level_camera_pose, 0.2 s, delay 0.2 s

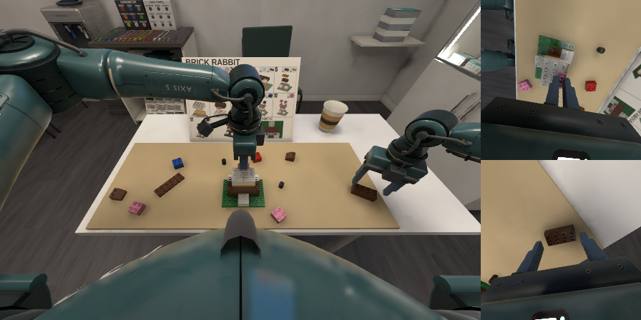R 381 427 274, 0 100 0, 88 0 -47, 72. L 9 355 300, 0 100 0, -1 0 100, 9. Base. Head 0 49. Camera 1214, 0 75 66, 100 0 0
R595607318500600500588500453072 L502589325500600500499500600009 B500500500 E500500

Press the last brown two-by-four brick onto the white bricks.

R595610318 L502591325500600500499500600000
